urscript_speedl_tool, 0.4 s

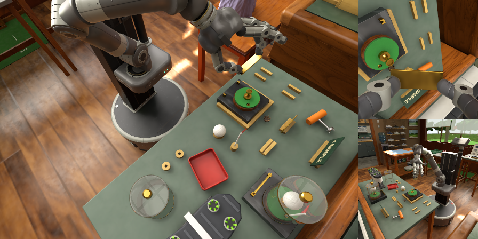R 160 434 427, 67 74 -5, 71 -63 30, 49, tips 0 -36 176, 30 96 176, 0 36 178, -30 94 176. Base. Camera 1501, -7 88 48, 100 8 0

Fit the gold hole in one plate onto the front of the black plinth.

speedl(in_tool([-0.011, -0.009, 0.027, 0.32, 0.04, 1.15]), a=5)
rq_move(199)
set_thumb([0.000, 0.000, 0.000])
set_index([0.000, 0.000, 0.000])
set_middle([0.000, 0.000, 0.000])
set_ring([0.000, 0.000, 0.000])
set_base([0.000, 0.000, 0.000])
